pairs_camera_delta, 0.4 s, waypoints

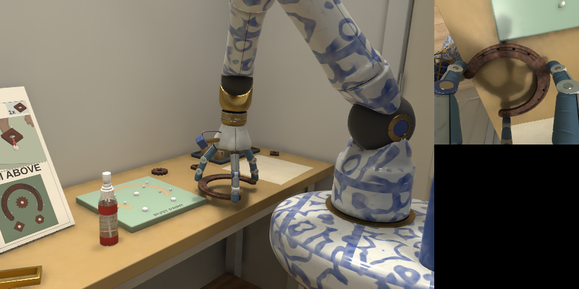R 29 93 1001, -6 96 28, -13 -29 95, 142, tips 0 -82 146, 71 41 146, -72 41 146. Base. Camera 383, 3 -97 -26

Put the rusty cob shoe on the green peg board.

position x=-147 y=-26 z=-42 rotation rx=+6.0 ry=+4.8 rz=+23.4 grip=-8 thumb thumb_x=+0 thumb_y=+15 thumb_z=+4 index index_x=-17 index_y=-10 index_z=+5 middle middle_x=+20 middle_y=-11 middle_z=+6 | base forward=+0 left=+0 turn_left=+0.0
